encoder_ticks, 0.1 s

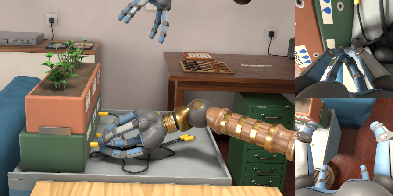R joints 61 76 -79 113 69 -79 164, 744 -269 311, 44 21 -87, -33 -87 -37, 195, tips 0 -110 179, 109 0 179, 0 109 179, -109 0 179. L joints 90 30 -115 107 -29 -44 108, 749 299 51, 93 14 -34, -13 -74 -66, 3, tips 0 14 181, 9 2 179, -3 -8 178, -15 3 180. Torso joints 361. Camera 496 1307 510, 13 -95 -30, -99 -14 3
2740,2910,1147,3329,2831,1154,3911,195,0,-110,179,109,0,179,0,109,179,-109,0,179,3074,2385,744,3266,1712,1547,3273,3,0,14,181,9,2,179,-3,-8,178,-15,3,180,361

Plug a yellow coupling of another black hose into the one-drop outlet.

2737,2910,1147,3324,2831,1155,3909,195,0,-110,179,109,0,179,0,109,179,-109,0,179,3041,2377,786,3235,1718,1565,3267,0,0,4,176,0,0,175,0,0,175,-3,0,175,360
